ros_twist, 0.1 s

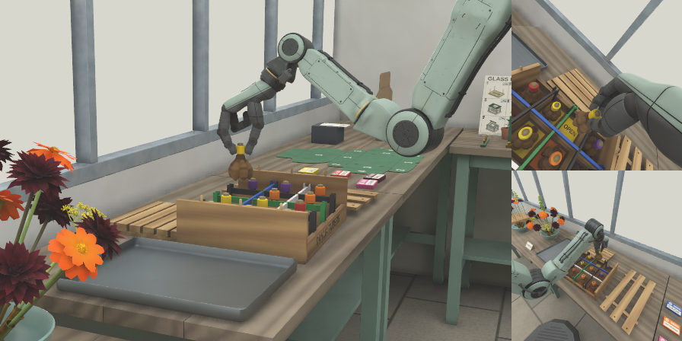R 539 -354 190, 1 1 -100, 94 -33 1, 15, tips 20 38 148, 31 72 150, 8 72 150, -13 51 68. Base. Camera 776 1284 467, -16 -97 -20, -99 16 1

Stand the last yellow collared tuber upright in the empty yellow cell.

twist: {linear: {x: -0.007, y: -0.005, z: -0.026}, angular: {x: 0.00, y: 0.00, z: 0.00}}
gripper: {position: 0.000}
thumb: {thumb_x: 0.000, thumb_y: 0.000, thumb_z: 0.000}
index: {index_x: 0.000, index_y: 0.000, index_z: 0.000}
middle: {middle_x: 0.000, middle_y: 0.000, middle_z: 0.000}
ring: {ring_x: 0.000, ring_y: 0.000, ring_z: 0.000}
cmd_vel: {linear: {x: 0.000, y: 0.000}, angular: {z: 0.00}}
